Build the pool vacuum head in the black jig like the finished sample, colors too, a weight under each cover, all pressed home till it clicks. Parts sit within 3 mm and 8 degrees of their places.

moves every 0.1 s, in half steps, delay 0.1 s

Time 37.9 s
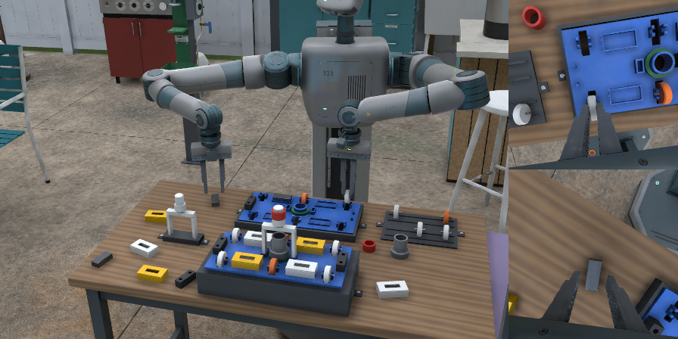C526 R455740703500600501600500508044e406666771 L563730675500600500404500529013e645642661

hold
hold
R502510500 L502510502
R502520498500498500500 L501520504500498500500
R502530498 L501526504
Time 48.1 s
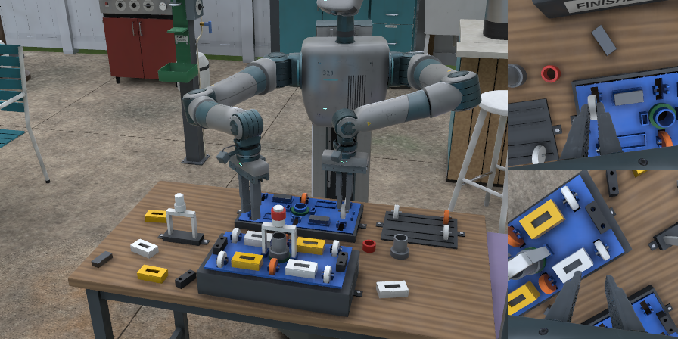C526 R483713612501600501440499580040e453657690 L555729647501600500404501528013e637644660

R411494431498456502500
R427496446498460502500
R455498467497472504500
hold
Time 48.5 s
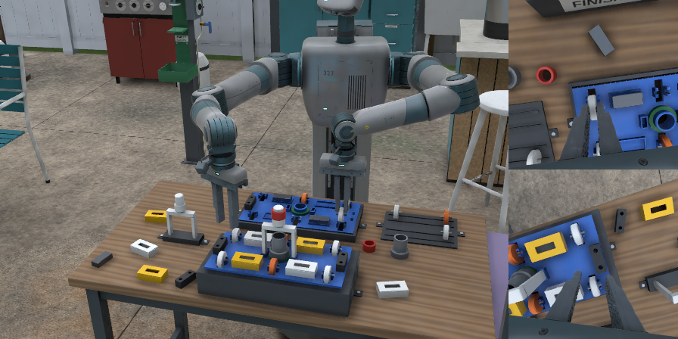C526 R470712602501600501424500564040e460655686 L555730647500600500404500528013e637644660

hold
hold
hold
R504496503500500500500
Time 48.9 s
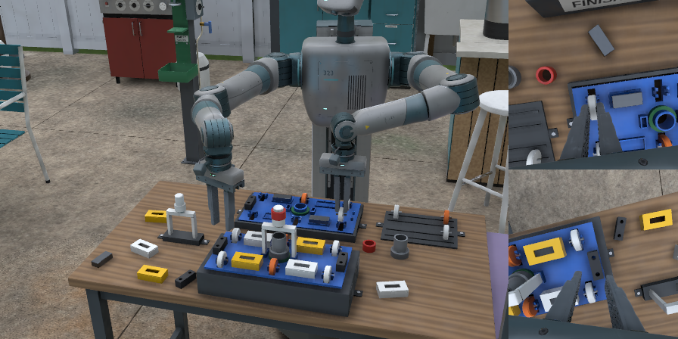C526 R469712601499600500422499563040e460654686 L555730647500600500404500528013e637644660

hold
L504498501
L506498501
hold
hold
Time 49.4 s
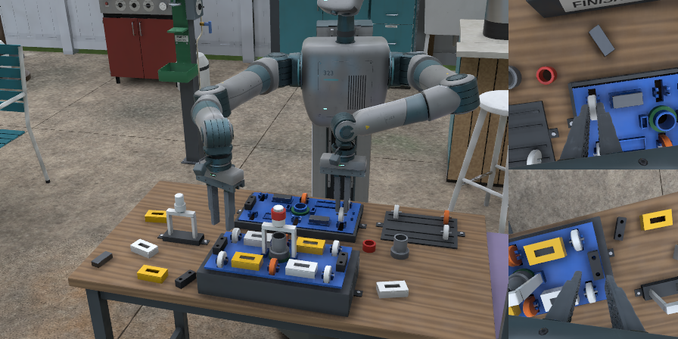C526 R469712601500600500422500563040e461654686 L555730647500600500404500528013e637644660

hold
hold
L500502500
L498506498
L498516498500502500500
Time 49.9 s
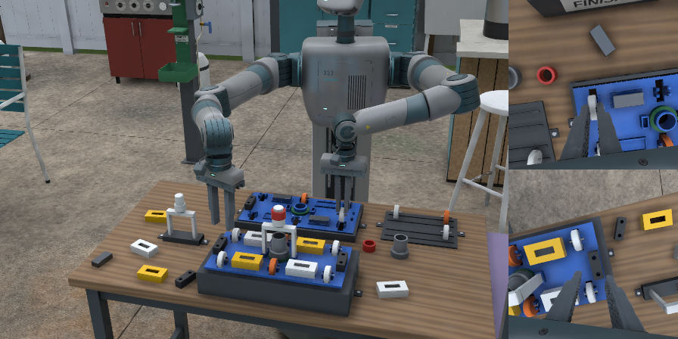C526 R469712601500600500422500563040e461654686 L555730647500600500404500528013e637645660

L500522500
L502526502
L504526503
L504528503
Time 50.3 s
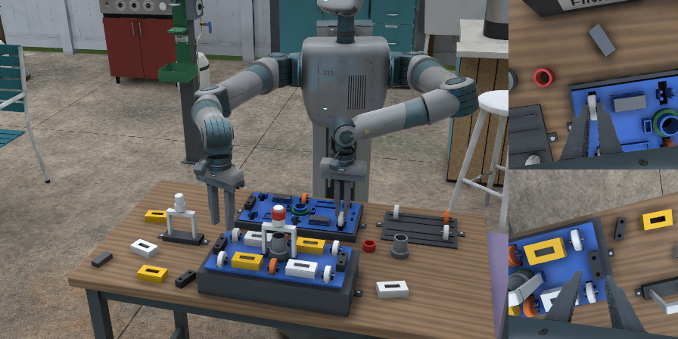C526 R469712601500600500422500563040e461654686 L555735646500600500404500529013e637647659

L502532502
L502534502
L502534502
L502530502
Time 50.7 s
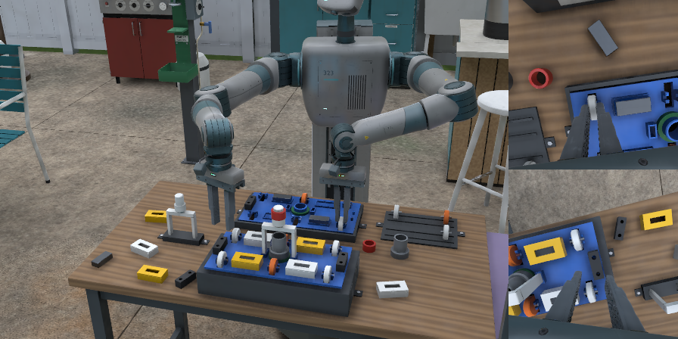C526 R469712601500600500422500563040e461654686 L555738646500600500404500529013e636650659

L502528500
L502514500e498508500
L504500501e502498500
L504498501e502496500
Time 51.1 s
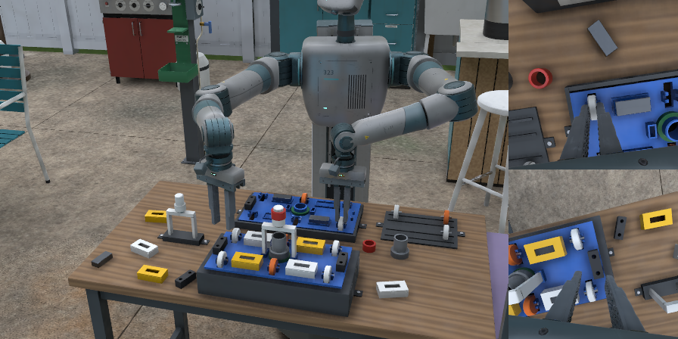C526 R469712601500600500422500563040e461655685 L555738646500600500404500529013e636650659

Le502500500
hold
hold
hold
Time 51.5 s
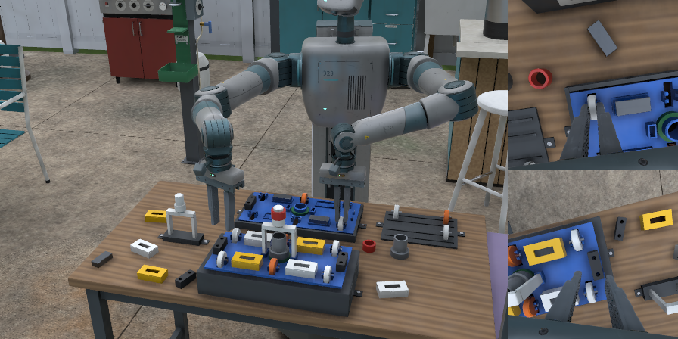C526 R469712601500600500422500563040e461654685 L555738646500600500404500529013e636649659

hold
L502496502500500500531
hold
hold
L502498502
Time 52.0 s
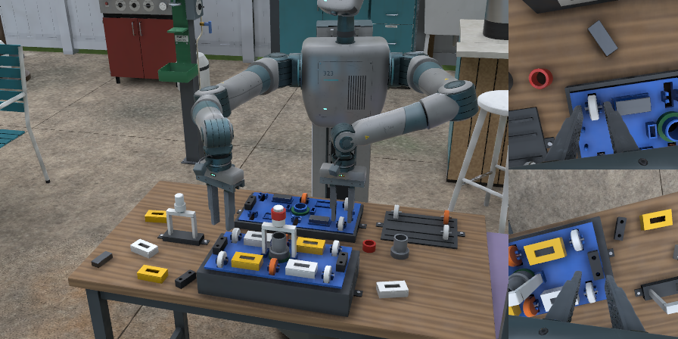C526 R469712601500600500422500563040e461654685 L555738646500600500404500529044e636649659

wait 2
L502482502
L502464502
L502448502
L504444499500498500500
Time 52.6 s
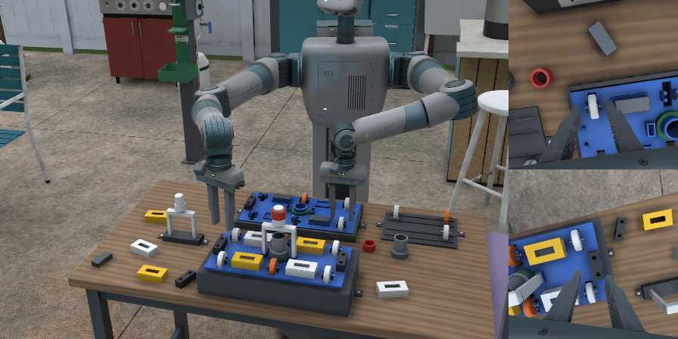C526 R469712601500600500422500563040e461654686 L555735646500600500404500529044e637647660

L515450484500486500500
L527458466500474500500
L540476446500464500500e526486505
L550496436500458500500
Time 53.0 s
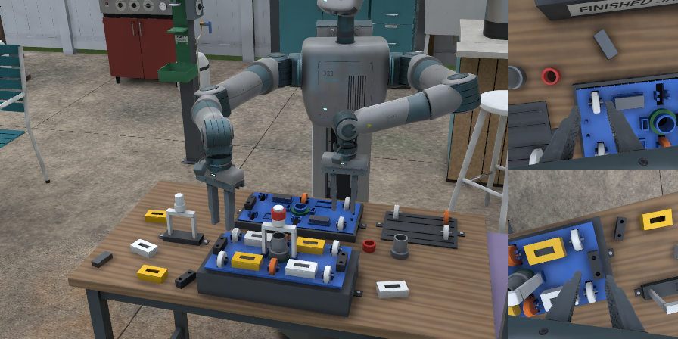C526 R469712601500600500422500563040e461654686 L557727643500600500402500521044e640643660

L551520434500456500500
L546536439500456500500
L534546458500458500500
L521548475500462500500
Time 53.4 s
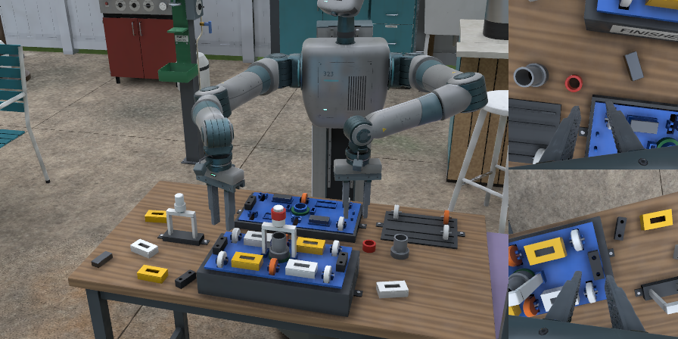C526 R469712601500600500422500563040e461655686 L565730632500600500400500496044e643646660

L510532490498474500500
hold
hold
hold
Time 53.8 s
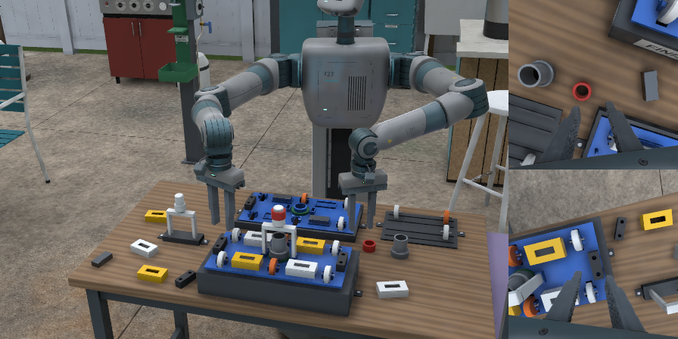C526 R469712601500600500422500563040e461655686 L566735630500600500402500481044e644648660

hold
B502496500
B506486500
L500500502 B513471501
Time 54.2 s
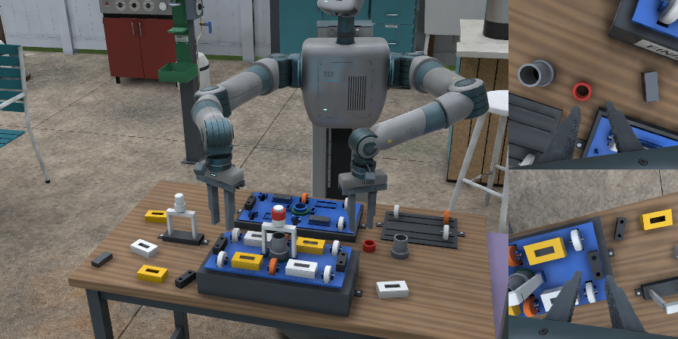C526 R468712601499600500422499563040e458655685 L566735630500600500402500481044e641648659

B519458502
B522451502
B521452501
B518460501
